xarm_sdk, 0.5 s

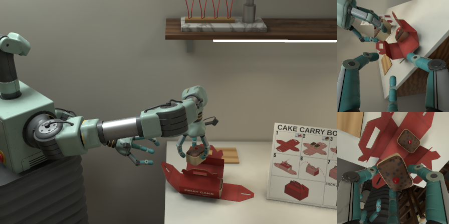R 551 -343 174, 1 0 -100, -79 -62 -1, 68, tips 0 -41 147, 38 22 147, -36 20 147. L 461 -205 148, 66 -67 -35, -74 -49 -47, 71, tips 0 44 146, 38 -21 146, -38 -22 146. Base. Camera -477 -1259 1102, 61 63 -48, 71 -70 0
right.set_servo_cartesian([551.4, -342.9, 173.9, -179.6, -0.2, -52.0])
right.set_gripper_position(407)
right.move_thumb(0.0, -40.5, 146.7)
right.move_index(38.2, 22.2, 146.7)
right.move_middle(-35.9, 20.2, 146.7)
left.set_servo_cartesian([460.8, -205.5, 148.3, -126.6, -54.4, -104.2])
left.set_gripper_position(427)
left.move_thumb(0.0, 43.7, 146.4)
left.move_index(38.1, -21.4, 146.3)
left.move_middle(-37.9, -21.8, 146.3)
base.move(0.0, 0.0, 0.0)

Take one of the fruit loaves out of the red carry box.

right.set_servo_cartesian([595.8, -249.3, 207.5, -180.0, -0.1, -27.7])
right.set_gripper_position(383)
right.move_thumb(0.0, -38.9, 146.5)
right.move_index(35.6, 20.8, 146.4)
right.move_middle(-34.4, 20.0, 146.5)
left.set_servo_cartesian([460.6, -204.7, 148.0, -126.6, -54.5, -104.2])
left.set_gripper_position(431)
left.move_thumb(0.0, 44.0, 146.4)
left.move_index(37.6, -21.0, 146.3)
left.move_middle(-37.5, -21.4, 146.3)
base.move(0.1, -0.1, 0.0)
